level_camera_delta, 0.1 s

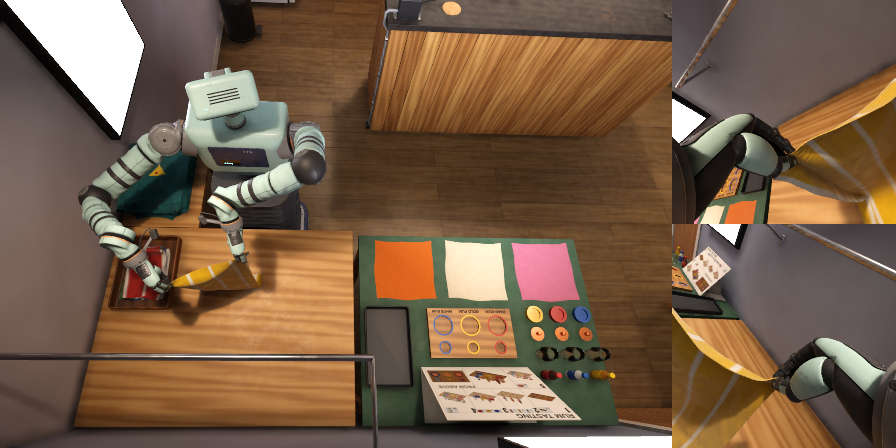R -464 1130 242, 29 96 -6, 40 -17 -90, 0, tips 13 38 102, 16 45 105, 4 43 103. L -258 1130 331, -3 99 -14, -41 11 91, 0, tips 13 -36 103, 18 -47 105, 4 -46 104. Base. Camera 1495, 4 93 37, 100 -4 0

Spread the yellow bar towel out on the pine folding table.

R493479502499492501500t502513494i500489496m500499499 L487479515499493500500t501494498i499506498m499501499 B500500500
